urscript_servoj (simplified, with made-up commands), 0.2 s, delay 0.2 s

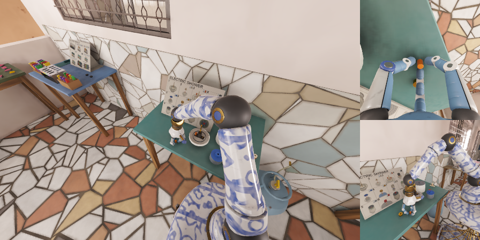R joints -27 40 20 99 -14 41 -55, 409 343 838, -3 7 -100, -31 95 7, 23, tips 0 -20 147, 17 10 147, -17 10 147. Torso joints 505. Base. Camera 14 177 1527, 63 22 -75, 33 -94 0
servoj([-0.4793, 0.7047, 0.3552, 1.7347, -0.2446, 0.7212, -0.9531])
rq_move(213)
set_thumb([0.000, -0.020, 0.147])
set_index([0.017, 0.010, 0.147])
set_middle([-0.017, 0.010, 0.147])
set_torso([0.505])
set_base([0.000, 0.000, 0.0000])

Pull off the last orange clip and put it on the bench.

servoj([-0.4761, 0.6931, 0.3598, 1.7330, -0.2405, 0.7345, -0.9553])
rq_move(212)
set_index([0.018, 0.011, 0.147])
set_base([0.000, 0.000, 0.0002])
